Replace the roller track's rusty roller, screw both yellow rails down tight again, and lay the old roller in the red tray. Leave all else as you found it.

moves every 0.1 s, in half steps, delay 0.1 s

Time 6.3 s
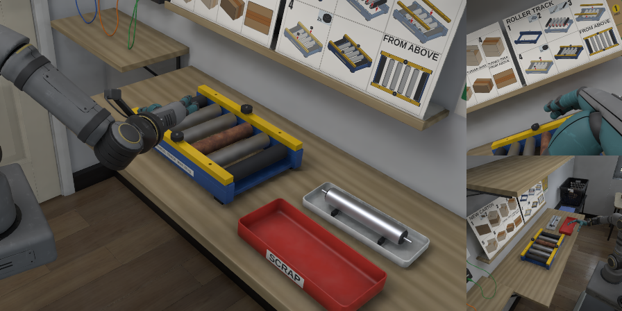C534 R470632483477533591595486529080t513490603i518589604m503589605e392585452

hold
B501497501
B505490504
B511479509
B517468513
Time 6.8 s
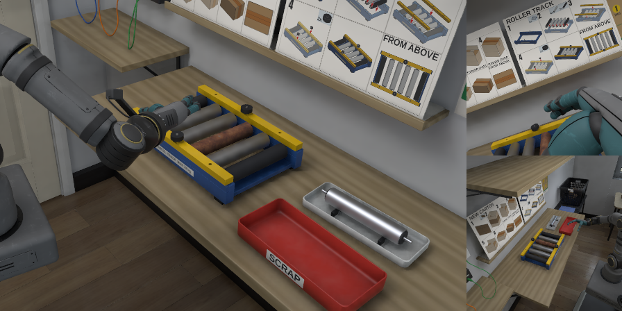C534 R472632483476533591594486530080t513490603i518589604m503589605e393585451

R506502498 B522458517
B526450520
B529445522
B531441524
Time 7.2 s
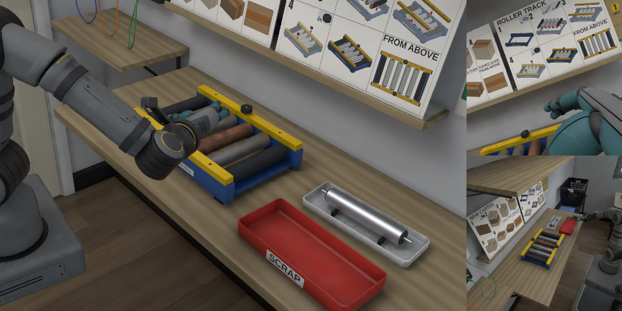C534 R490632477471533590593486535080t513490603i518589604m503589605e414585440

B532439525
B532438525
B531441524
B529445522
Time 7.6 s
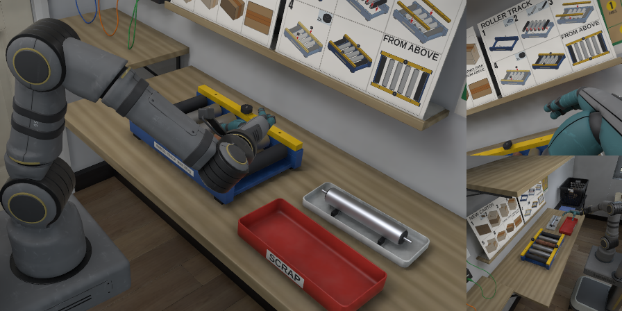C534 R513632472464533587590486542080t513490603i518589604m503589605e439585430

B525452519
B521460516
B516469513
B510479509
